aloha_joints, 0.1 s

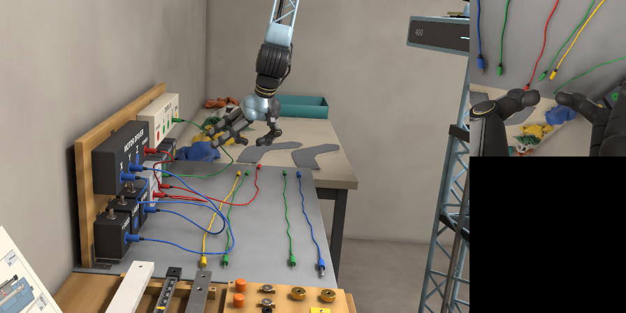R joints 52 68 35 120 64 -46 -110, 559 -262 118, 10 -31 -95, 99 9 8, 23, tips 0 -24 158, 30 125 157, 0 22 160, -30 125 156. Torso joints 838. Base. Camera 880 1143 529, -18 -94 -30, -98 18 4
[0.913, 1.186, 0.605, 2.092, 1.124, -0.809, -1.913, 0.15, 0.000, -0.024, 0.158, 0.030, 0.125, 0.157, 0.000, 0.022, 0.160, -0.030, 0.125, 0.156, 0.838, 0.000, 0.000, 0.000]

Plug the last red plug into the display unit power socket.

[0.940, 1.201, 0.601, 2.042, 1.231, -0.814, -1.902, 0.15, 0.000, -0.024, 0.158, 0.030, 0.124, 0.156, 0.000, 0.023, 0.160, -0.030, 0.125, 0.157, 0.838, 0.000, 0.000, 0.000]
